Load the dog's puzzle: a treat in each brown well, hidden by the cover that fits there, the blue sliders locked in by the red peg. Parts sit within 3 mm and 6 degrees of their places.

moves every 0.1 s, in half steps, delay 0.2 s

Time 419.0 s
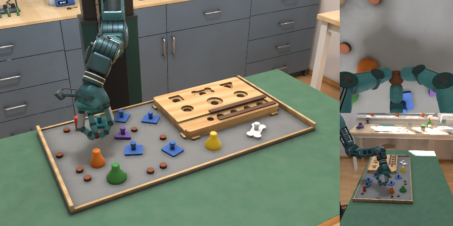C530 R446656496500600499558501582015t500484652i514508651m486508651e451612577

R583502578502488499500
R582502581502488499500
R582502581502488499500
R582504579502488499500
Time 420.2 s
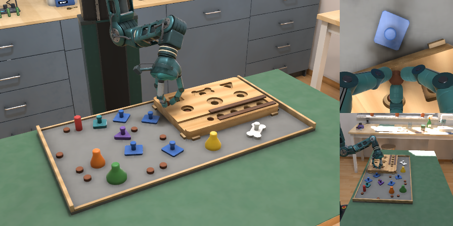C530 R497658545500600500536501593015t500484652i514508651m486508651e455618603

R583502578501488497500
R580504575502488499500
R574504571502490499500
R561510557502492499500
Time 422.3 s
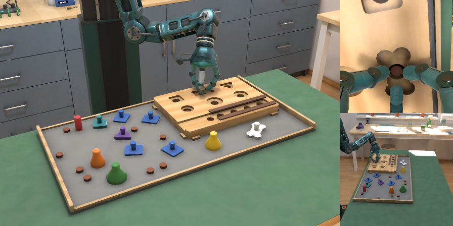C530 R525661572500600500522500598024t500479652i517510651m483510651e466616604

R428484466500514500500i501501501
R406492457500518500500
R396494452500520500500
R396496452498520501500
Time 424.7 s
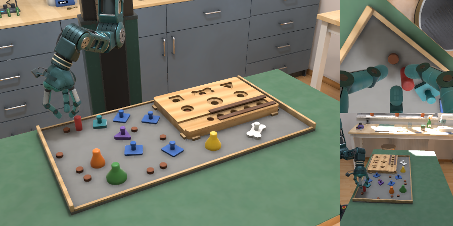C530 R411656521501600501582499557027t500478652i519511653m482511652e442617592

hold
R500500500
R499508498
R500522500
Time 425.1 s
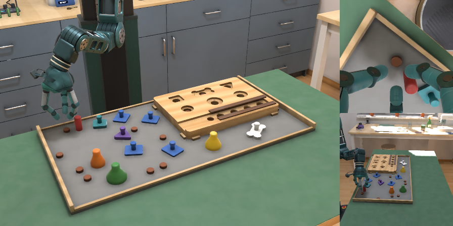C530 R411656520500600500582500557027t500478652i519511653m482511652e442617592

R500538500
R500552500
R500554500
R501544502
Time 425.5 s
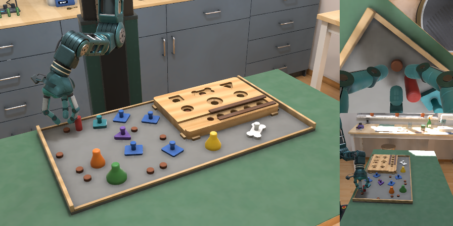C530 R411663520500600500582500558027t500478652i519511653m482511652e443617593

R501526502
R502510499
hold
hold
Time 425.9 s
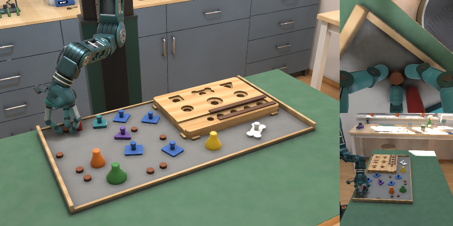C530 R411669520500600500582500557027t500478652i519511652m482511652e443617594

R500502500
Rt500505500i496498500m503498500
hold
Rt500505500i496497500m504498500
Rt500505500i496497500m504498500
Rt500502500i496497500m501499500
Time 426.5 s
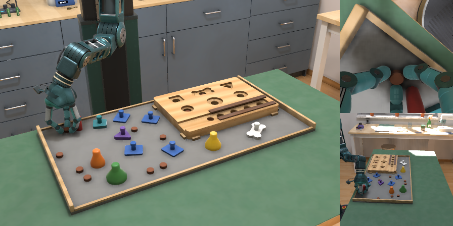C530 R411669521500600500582500557019t500483653i516509653m484509652e443617594

Rt500503499i495497498m504498498
Rt500507496i490494494m509495495
Rt500511494i486492492m514492492
R500490500
R500470500t500509495i488493493
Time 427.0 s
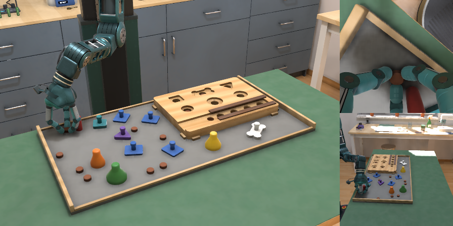C530 R411670520500600500582500557016t500485652i514508652m485508652e443617594

R504444501m512493493
R512422504500498500500
R535430515500492500500
R568462531500486500500
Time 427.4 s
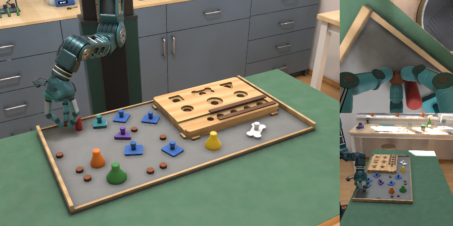C530 R412659521500600500582500558015t500485651i514508652m486508651e443617593

R597490544502482499500
R607500549502482499500
R604504548500482500500
R604506548500482500500
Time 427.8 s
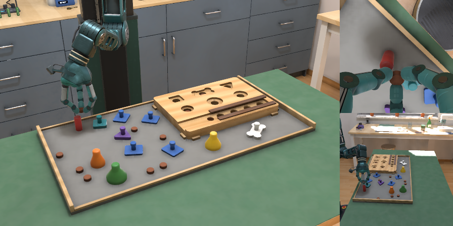C530 R429654528500600500575500567015t500485651i514508652m486508651e447618602

R604506546501482497500
R604504546501482497500
R605504545501480497500
R606506547501480497500
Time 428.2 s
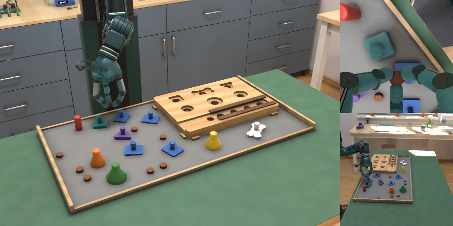C530 R451655538499600500565501576015t500485651i514508652m486508651e446618612

R606506547501482497500
R606506547502482499500
R605504545502482499500
R607504544501480497500
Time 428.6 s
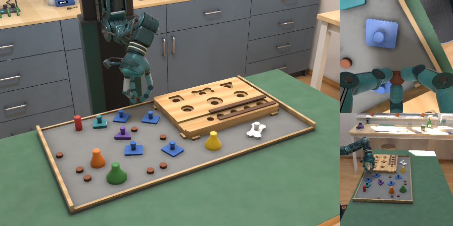C530 R472656547499600500555501584015t500485651i514508652m486508651e444618612

R603508544501482497500
R598514541501482497500
R578518534501486497500
R550524522501490497500
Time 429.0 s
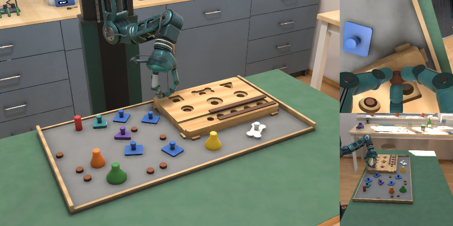C530 R496658557500600499542501591015t500485651i514508652m486508651e448618608

R527522509502494499500
R510512503
hold
hold
